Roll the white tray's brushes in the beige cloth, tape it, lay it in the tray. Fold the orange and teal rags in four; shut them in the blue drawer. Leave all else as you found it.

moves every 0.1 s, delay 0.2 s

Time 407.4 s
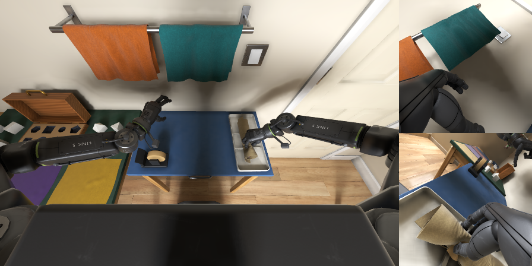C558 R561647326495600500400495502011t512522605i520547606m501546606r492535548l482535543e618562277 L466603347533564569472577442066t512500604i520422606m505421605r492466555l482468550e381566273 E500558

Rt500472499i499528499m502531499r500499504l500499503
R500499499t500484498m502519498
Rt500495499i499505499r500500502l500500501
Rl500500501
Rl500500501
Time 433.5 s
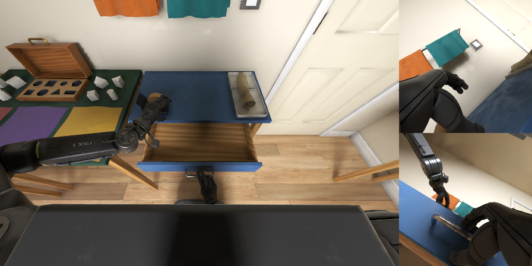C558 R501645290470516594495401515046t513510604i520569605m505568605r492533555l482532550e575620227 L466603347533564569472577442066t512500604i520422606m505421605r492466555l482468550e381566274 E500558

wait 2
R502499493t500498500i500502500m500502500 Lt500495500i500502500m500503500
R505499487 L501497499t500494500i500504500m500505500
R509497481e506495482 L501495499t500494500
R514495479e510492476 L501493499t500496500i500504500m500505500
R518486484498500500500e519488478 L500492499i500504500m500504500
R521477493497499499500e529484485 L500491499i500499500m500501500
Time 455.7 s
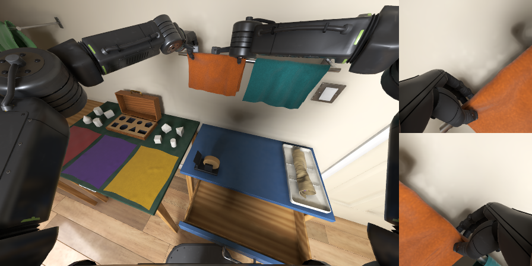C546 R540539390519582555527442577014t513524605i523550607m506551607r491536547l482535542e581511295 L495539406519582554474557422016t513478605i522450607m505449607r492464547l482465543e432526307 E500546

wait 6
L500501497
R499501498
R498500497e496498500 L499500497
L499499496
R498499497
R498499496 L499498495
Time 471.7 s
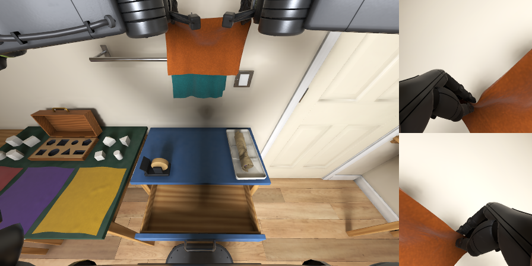C546 R530508367501562579502421562000t513531604i521542606m503543605r491536547l482535543e592502279 L483508368501561579499579439000t512465604i521458606m505457606r492464547l482465543e410510291 E500546

hold
hold
hold
hold
hold
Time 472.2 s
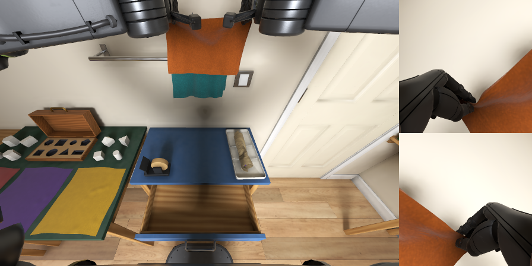C546 R530508367502562579501421562000t513531604i521542606m503543605r491536547l482535543e595502278 L483508368502562579499579438000t512465604i521458606m505457606r492464547l482465543e412510291 E500546

hold
hold
hold
hold
R501501498 L501501498
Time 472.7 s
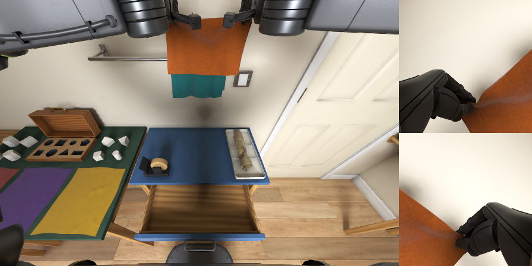C546 R530508367502562579501421562000t513531604i521542606m503543605r491536547l482535543e595502278 L483508368501562579499579439000t512465604i521458606m505457606r492464547l482465543e412510291 E500546

R500506498e499508501 L500506498e501508501
R500515499e499517501 L500515498e501517501
R499524499e499525502 L499524499e500525501
R500529499e500528502 L499529499e500528502
R500530499e500528502 L500530499e500529502
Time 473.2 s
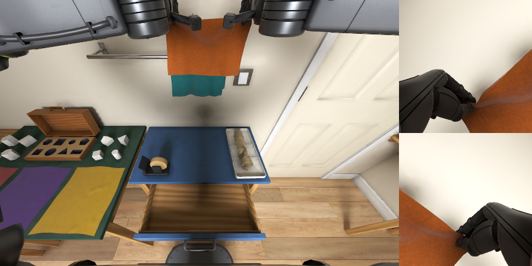C546 R530508367502562579501421562000t513531604i521542606m503543605r491536547l482535543e595501278 L483509368501561579499579439000t512465604i521458606m505457606r492464547l482465543e412509291 E500546

R500527498e500527501 L500527499e500527501
R500519498e498523500 L500518498e502523500
hold
L500502498
hold
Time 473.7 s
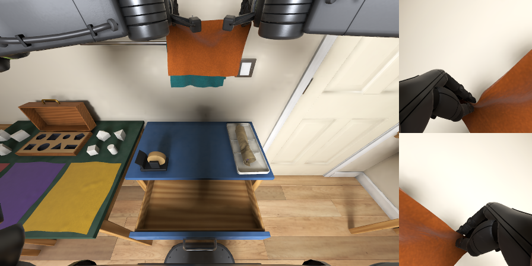C546 R531508367502562579501421562000t513531604i521542606m503543605r491536547l482535543e595502278 L483508368501562579499579438000t512465604i521458606m505457606r492464547l482465543e412510291 E500546

hold
hold
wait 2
R498505499 L498505498
R496512499 L496512499
R493522500 L493522499
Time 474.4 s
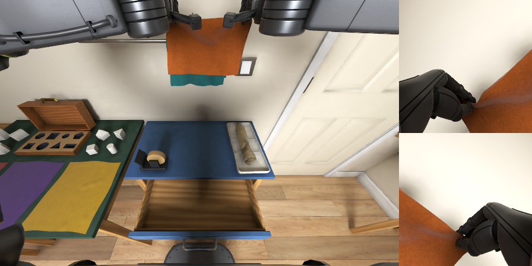C546 R531508367502562579501421562000t513531604i521542606m503543605r491536547l482535543e595502278 L484508368501561579499579439000t512465604i521458606m505457606r492464547l482465543e412511291 E500546

R491529502500499500500 L491529500500499500500
R490535502499499500500e496510514 L490535500499499500500e491514503
R490539502499499500500e495511514 L490538501e491515503
R491540501499499500500e494511515 L490540501498499500500e491516503
R491540501499499500500e495513516 L492540500e493518505
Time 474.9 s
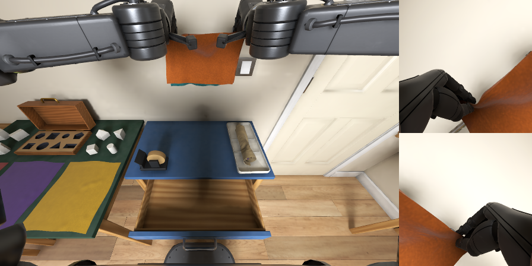C546 R527519368501562578501422562000t513531604i521542606m503543605r491536547l482535543e594506283 L480519369501562579499579438000t512465604i521458606m505457606r492464547l482465543e408516292 E500546

R493541502498499500500e495515516 L493540500498499500500e494518506
R495542502e495516516 L495541501e496519506
R497542502498500500500e496517515 L496542501498500500500e498519507
R499542502498500500500e496518515 L498542501498500500500e499519508
R499541502498500500500e497518514 L499541501497500500500e501519508
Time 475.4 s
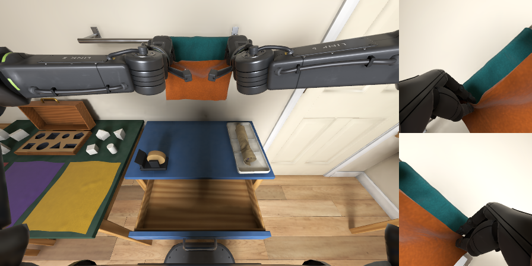C546 R524537370500564577500423564000t513531604i521542606m503543605r491536547l482535543e592512290 L477537370500563577500577437000t512465604i521458606m505457606r492464547l482465543e405524295 E500546

R500541502497500500500e497519513 L500541501497500500500e502519509
R501541502497500500500e497519513 L501541502497500500500e503519509
R501541502497500500500e497519512 L502541502497500500500e504519509
R502541502497500500500e496519512 L502541502496500500500e505519509
R502542502496500500500e496520511 L502541502496500500500e505519508
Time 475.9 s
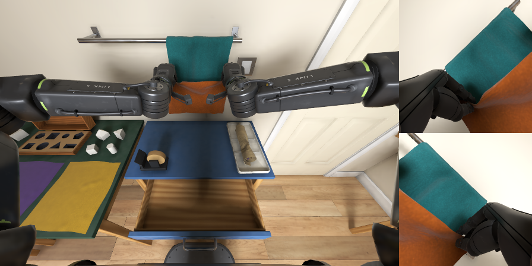C546 R524557371500567574500426567000t513531604i521542606m503543605r491536547l482535543e590520295 L477558371500567574500574433000t512465604i521458606m505457606r492464547l482465543e406532298 E500546

R502541502495500500500e496520511 L501541502496500500500e506519508
R502542502495500500500e495520511 L501541502496500500500e507519507
R501541502495500500500e495520510 L501541503495500500500e506519508
R501541503495500500500e494521510 L501541503495500500500e507519507
R501541503495500500500e494521509 L502541503494500500500e507519508
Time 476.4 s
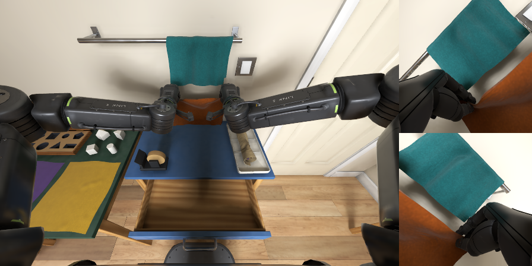C546 R525574372500571570500430571000t513531604i521542606m503543605r491536547l482535543e589528300 L478574372500571571500571429000t512465604i521458606m505457606r492464547l482465543e408540301 E500546

R501540503494500500500e494520509 L501540503494500500500e508518505
R501536502494500500500e494517507 L501536502494500500500e506516506
R501530502494500500500e495514506 L501530502495500500500e506513503
R501522501496500500500e497511504 L501522501496500500500
R501514501497500500500e497508503 L500515500497500500500
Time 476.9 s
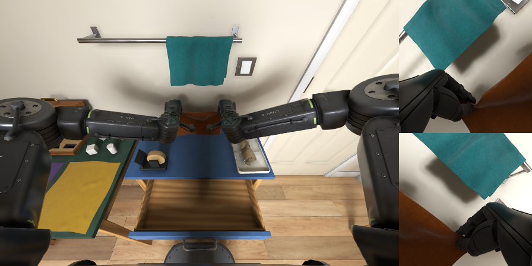C546 R525591374500577564500436577000t513531604i521542606m503543605r491536547l482535543e586536303 L478591374500577564500564423000t512465604i521458606m505457606r492464547l482465543e411547303 E500546

R500508500e498504502
R500503499 L500503499
hold
hold
hold
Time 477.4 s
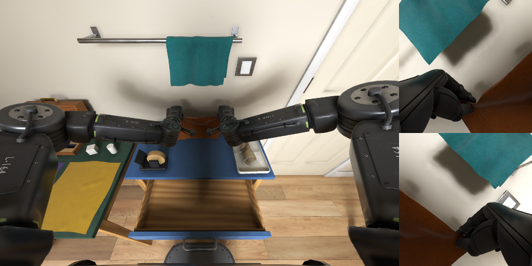C546 R525597374500579561500439579000t513531604i521542606m503543605r491536547l482535543e586538304 L478597374500579562500562421000t512465604i521458606m505457606r492464547l482465543e412549304 E500546

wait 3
R501498500 L501498499
hold
hold
L500499499
hold
hold
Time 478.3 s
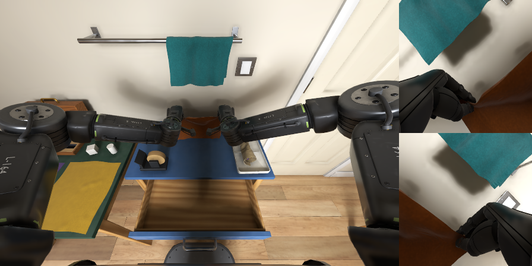C546 R526597374500579561500439579000t513531604i521542606m503543605r491536547l482535543e586538304 L479597374500579562500562421000t512465604i521458606m505457606r492464547l482465543e412549304 E500546

hold
R500502496 L500503497
R500506493499500500500 L500506494499500500500
R500510490 L500510490
R500513487498500500500 L500513487498500500500
R500516484498500500500 L500515484497500500500
R500517482497500500500 L500517482497500500500
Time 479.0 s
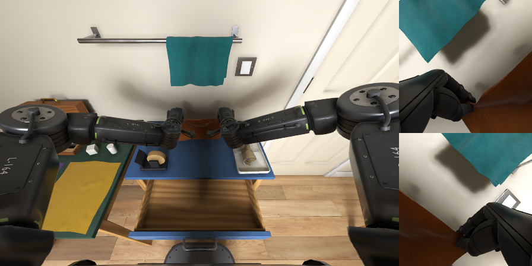C546 R526601371500580560500440580000t513531604i521542606m503543605r491536547l482535543e586540304 L479601371500580560500560420000t512465604i521458606m505457606r492464547l482465543e411551304 E500546

R500517481497500500500e506517499 L500517481497500500500e498508499
R500517481497500500500e506518499 L500517481497500500500e499506500
R500517481497500500500 L500517480497500500500e501507500
R500517480497500500500 L500516480497500500500e499508499
R500517480496500500500t503527487 L500516481496500500500e499508499
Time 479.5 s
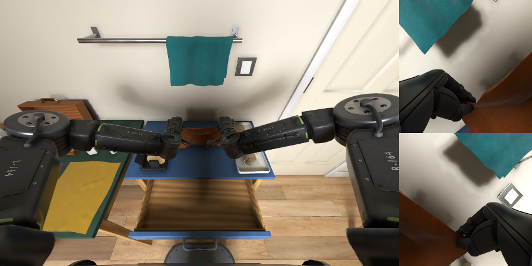C546 R525607364500582557500443582000t513531604i521542606m503543605r491536547l482535543e588545303 L478607364500582557500557418000t512465604i521458606m505457606r492464547l482465543e411554303 E500546

R500517481496500500500 L500517481496500500500e499508499
R500517482496500500500 L500518481496500500500e502508500
R500517482496500500500 L500518482496500500500
R500518482495500500500 L500518483495500500500
R500518483495500500500 L500518483495500500500
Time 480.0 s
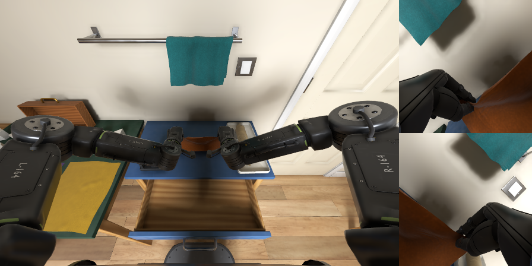C546 R525615356500585552500448585000t513531604i521542606m503543605r491536547l482535543e589549303 L478615356500585552500552415000t512465604i521458606m505457606r492464547l482465543e411558303 E500546

R500519483495500500500 L500518482495500500500
R500518482495500500500 L500518482495500500500e507498504
R500518482494500500500 L500518482494500500500e514486509
R500518482494500500500e498507501 L500517483494500500500e518480511
R501518483494500500500e497507501 L500518483494500500500e516486509
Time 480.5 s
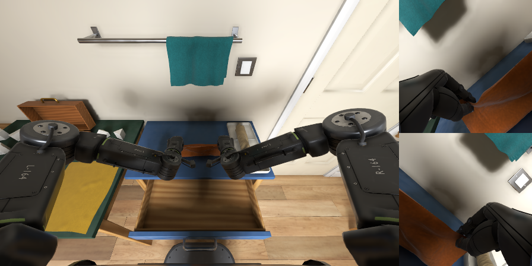C546 R525623349500589546500454589000t513531604i521542606m503543605r491536547l482535543e589554303 L479624349500589546500546411000t512465604i521458606m505457606r492464547l482465543e412559304 E500546

R500518483494500500500e497507501 L500518483494500500500e511497505
R500518483494500500500 L500518483494500501500e507503503
R500518482494500500500 L500518482493500501500
R500517481493500500500 L500517482493500500500
R500516480493500500500 L500516481493500500500
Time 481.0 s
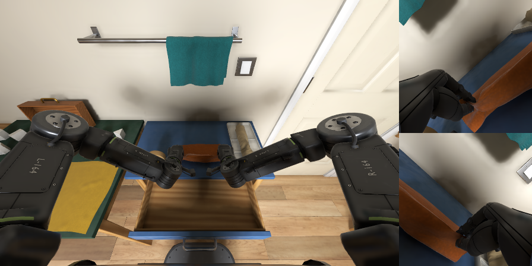C546 R525633340500593537500463593000t513531604i521542606m503543605r491536547l482535543e588558303 L478633340500593537500537407000t512465604i521458606m505457606r492464547l482465543e417557306 E500546

R500514480493500500500 L500513479493500500500e504504501
R500512479493500500500 L500511478493500500500e506498503
R500509480494500500500 L500509479493500500500e511493505
R500506482495500500500 L500506482495500500500e510492505
R501503486496500500500 L500504486496500500500e509493504
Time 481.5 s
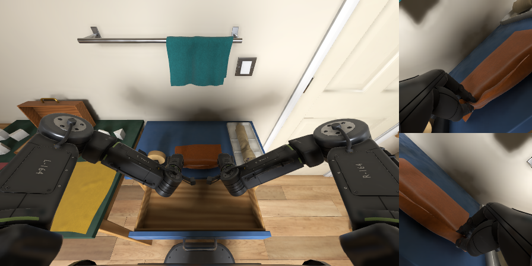C546 R525638333500596528500472596000t513531604i521542606m503543605r491536547l482535543e588561303 L478638332500596528500528404000t512465604i521458606m505457606r492464547l482465543e418558307 E500546

R500502490 L500502490497500500500e507494503
R500501494 Le503498501
hold
hold
hold
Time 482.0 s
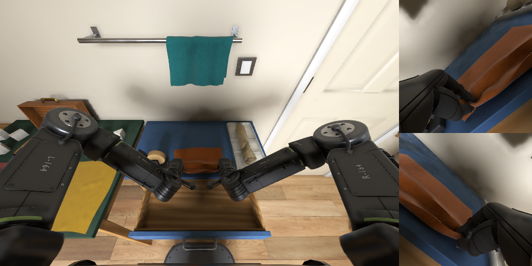C546 R525639329500597524500476597000t513531604i521542606m503543605r491536547l482535543e589561303 L479639329500597524500524403000t512465604i521458606m505457606r492464547l482465543e421556308 E500546

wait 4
R500500499t503524489i495488494m501489494 Lt503480490i495514494m499512493
Rt501512495i499500499m501498497r500500501l501498502 Lt502493496i498503498m500502497r500501501l501501503
Rt500497499i498510500m501509500r500499504l501498505 Lt501508500i500490500m500490499r500501505l501502506
Rt498491500i497514500m500513500r500498505l501498506 Lt500513501i500486500m500486499r500502508
Rt499488501i499513499m501514501 Lt500514502i500486498m500486500
Rt499492501i499508500m501507501r500500502l500500503 Lt500509501i499491499m500492500l500500502
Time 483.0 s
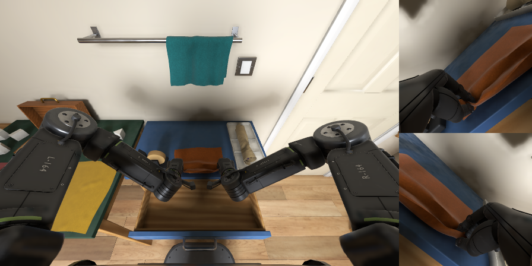C546 R525639329500597524500476597003t513532603i521547605m505547604r492536550l483533546e589561303 L478639329500597524500524403002t513467603i520454606m505453605r492465550l483467547e420556308 E500546

Ri499503500m500502500r500500502 Lt500503501i500497500m500498501
Ri499500500 Lm500501500
Ri500499500 Li500501500
Rr500500501 Lm500501500
Lt500500499
hold
Rr500499501
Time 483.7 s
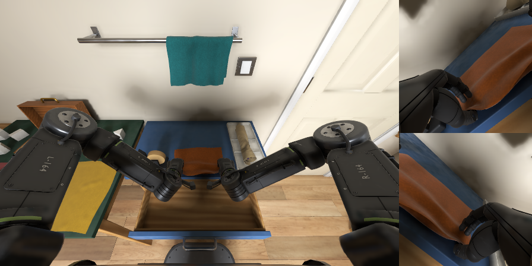C546 R525639329500597524500476597023t512522604i520557605m505557605r492534555l482533550e589561303 L478639329500597524500524403022t513478604i520443605m505443605r492466555l482467550e420556308 E500546

hold
R500498499t500494500i500506500m500506500e497495502 L500498499501500500500t500506500i500494500m500494500e504496502
R500495499t500489500i500512500m500511500e496490504 L500495499t500512500i500488500m500488500e508489502
R498492499501499500500t500485500i500516500m500515500e488481508 L500491499502500500500t500515500i500485500m500484500e515481506
R498488499502499500500i500511500e477468513 L500488499502500500500t500512500i500489500e521472507
R499485499504500500500e466456517 L500485499503500500500e529467507
R501483500505501499500e460452515 L499483501504500500500e529464506
